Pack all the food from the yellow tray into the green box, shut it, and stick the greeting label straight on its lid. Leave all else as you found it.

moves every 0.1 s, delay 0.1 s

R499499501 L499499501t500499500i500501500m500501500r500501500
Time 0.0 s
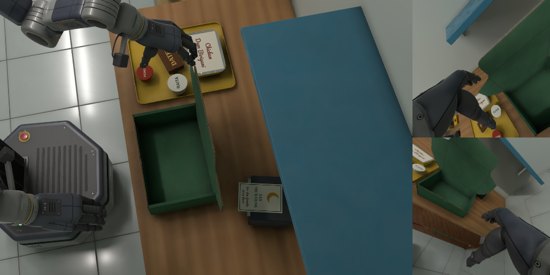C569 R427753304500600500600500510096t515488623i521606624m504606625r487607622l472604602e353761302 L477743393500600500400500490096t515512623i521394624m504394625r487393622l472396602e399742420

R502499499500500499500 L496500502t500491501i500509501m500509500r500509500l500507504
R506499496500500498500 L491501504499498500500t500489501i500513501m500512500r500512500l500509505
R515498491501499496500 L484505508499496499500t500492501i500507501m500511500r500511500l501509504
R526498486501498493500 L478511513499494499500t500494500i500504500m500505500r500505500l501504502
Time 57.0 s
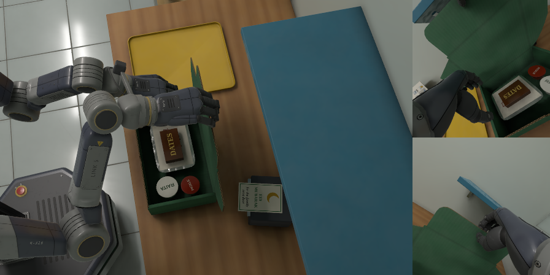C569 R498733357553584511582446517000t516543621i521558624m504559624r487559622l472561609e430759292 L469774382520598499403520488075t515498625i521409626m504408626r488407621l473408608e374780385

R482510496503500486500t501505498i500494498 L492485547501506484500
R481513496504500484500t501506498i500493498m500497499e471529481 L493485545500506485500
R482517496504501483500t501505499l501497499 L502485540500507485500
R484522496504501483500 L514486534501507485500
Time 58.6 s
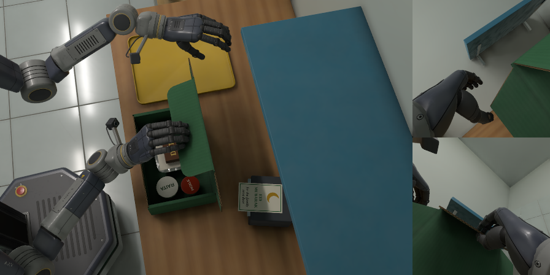C569 R486756354598505520505400501002t516544622i520560625m503561626r487560622l472560609e395782276 L504758410569572490429569510076t515499624i521408626m504408625r488407621l472406607e386773396

hold
hold
hold
hold
R499502501499499504500t501505498i500495499m501496499
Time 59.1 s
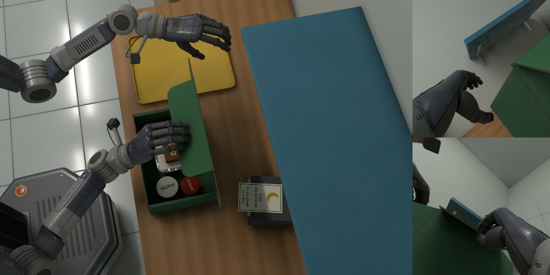C569 R486756354598504519504400500002t516544622i521560625m503561626r487560622l472560609e395782276 L504758410569572490429569510076t515499624i521408626m504408625r488407621l472406607e386773396

R498500500498499506500t500501500i500499500m500499500r500500501
R496495500498499510500t500499500i500501500m500502500r500502500l500502500
R494488499498500513500t500497500i500502500m500503500r500503500l500503500
R492482498497500515500t500496500i500503500m500504500r500504499l500505500
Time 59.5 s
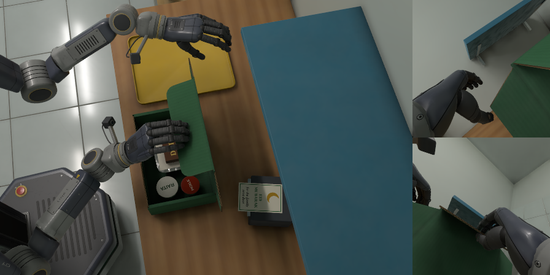C569 R485754354597517519517402503006t516542622i521563626m503564626r487562623l473561609e390783276 L504758410568572490429569510076t515499624i521408626m504408625r488407621l472406607e386773396

R490478496497500517500t500489501i500507499m500507499r500508499l500509500
R489474493499499517500t499479502i500516499m500514499r500514499l500513501
R489473489501499517500t499472502i500524498m500519499r501518499l499522501
R490476481502499516500t499471501i500523499m501518500r501521500l499523499
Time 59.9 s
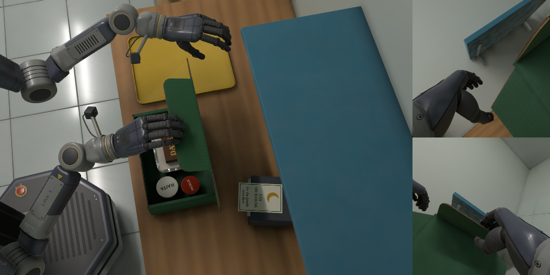C569 R480743350587544521544410505050t515517624i521584625m503581625r487580621l472583610e389783278 L504758410568572490429569510076t515499624i521408626m504408625r488407621l472406607e386773396

R491481474501497515500t500480500i500513500m500515500r500516500l500516497
R496490464499496512500t500489500r500510500l501507498
R501498458497494510500m500504500l501503499
R506504453496493508500t500498500r500501500
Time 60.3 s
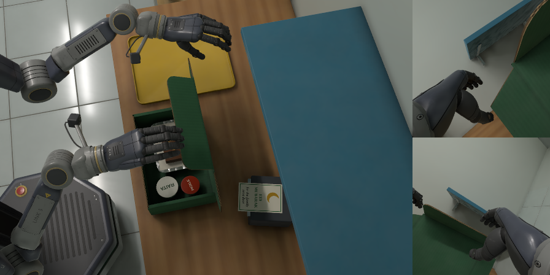C569 R478740337578558524558419509075t515502624i521592625m504592625r488593622l472594607e385784277 L504758410568572490429569510076t515499624i521408626m504408625r488407621l472406607e386773396

R508507451495493507500
R509508450494493507500e494500492
R510508452494493507500e504498487
R513509457495493506500e512497483
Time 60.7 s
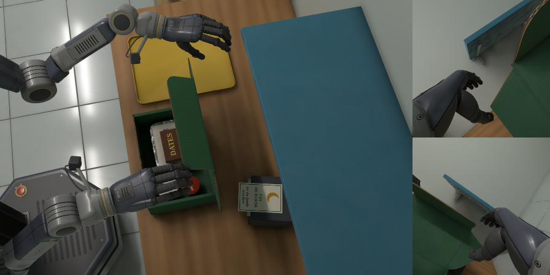C569 R483743315569568527564426521076t515502624i521592625m504592625r487593622l473594607e381784274 L504758410569572490429569510076t515499624i521408626m504408625r488407621l472406607e386773396

R518510463496492505500e517495480
R527511474497493503500e522493477
R535512485498493501500
R542514494499494501500 L499500500
